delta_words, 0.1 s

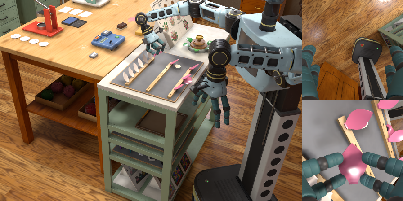R 75 969 1767, 48 84 -25, 49 -49 -72, 23, tips 19 -19 108, 19 19 108, -19 18 108, -19 -18 108. L 218 729 947, 0 100 0, -48 0 88, 112, tips 19 66 131, 19 -66 131, -19 -66 131, -19 66 131. Base. Camera 1918, 2 59 81, 100 -3 0

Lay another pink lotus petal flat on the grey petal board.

R right 16 near 28 tipaway 10 cw 20 tipright 12 close 4t500501500i500497499m500499499r500502499 L right 0 B500500500
